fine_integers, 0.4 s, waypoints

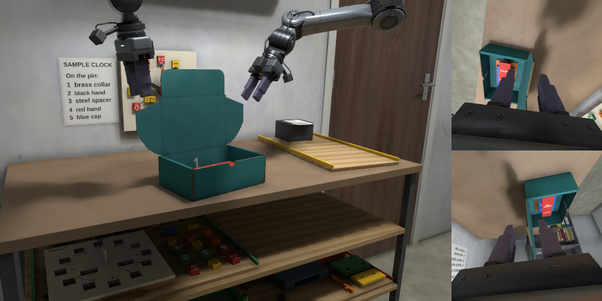R 413 -270 223, 25 56 -79, -92 40 0, 40. L 558 76 250, -6 -13 -99, 92 -40 0, 40. Base. Camera -19 775 314, 43 -87 -23, -89 -45 1
41267,-27001,22284,-13952,21285,4772,4030,55793,7582,24982,25618,16782,-1803,3988,0,0,0

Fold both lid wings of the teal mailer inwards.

42605,-23918,17839,-13849,21336,4782,4030,56139,6637,19546,25684,16695,-1766,3988,23,8,0
